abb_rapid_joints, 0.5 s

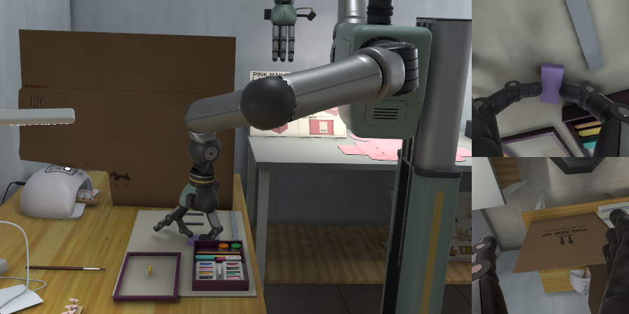R joints 9 135 43 139 -72 65 75, 279 -250 433, 0 0 -100, 0 100 0, 126, tips 0 -75 145, 23 74 147, 0 74 147, -23 74 147. L joints 82 43 -101 106 -71 -14 126, 493 197 14, 8 -4 -100, -90 43 -9, 17, tips 0 19 129, 23 -97 133, 0 -16 130, -23 -99 132. Torso joints 681. Base. Camera 385 1426 565, 1 -96 -27, -100 -2 3
T_ROB_R: MoveAbsJ [9.3,134.9,42.9,138.5,-72.2,65.0,75.1], vmax, fine, tool0;
T_ROB_R: g_MoveTo 126.1;
T_ROB_R: Set_thumb [0.0,-75.3,145.1];
T_ROB_R: Set_index [23.0,73.6,146.7];
T_ROB_R: Set_middle [0.0,73.6,146.7];
T_ROB_R: Set_ring [-23.0,73.6,146.7];
T_ROB_L: MoveAbsJ [81.6,43.0,-101.4,106.3,-70.9,-14.0,125.9], vmax, fine, tool0;
T_ROB_L: g_MoveTo 17.1;
T_ROB_L: Set_thumb [0.0,18.6,128.6];
T_ROB_L: Set_index [23.0,-97.5,133.3];
T_ROB_L: Set_middle [0.0,-16.2,130.0];
T_ROB_L: Set_ring [-23.0,-99.1,132.4];
Set_torso [681.4];
Set_base [0.0,0.0,0.0];

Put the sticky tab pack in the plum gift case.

T_ROB_L: MoveAbsJ [82.0,43.2,-101.0,106.8,-71.6,-13.5,126.3], vmax, fine, tool0;
T_ROB_L: g_MoveTo 2.1;
T_ROB_L: Set_thumb [0.0,17.1,128.0];
T_ROB_L: Set_index [23.0,-92.0,137.3];
T_ROB_L: Set_middle [0.0,-14.2,129.2];
T_ROB_L: Set_ring [-23.0,-95.6,134.8];
Set_base [-0.1,0.1,0.0];
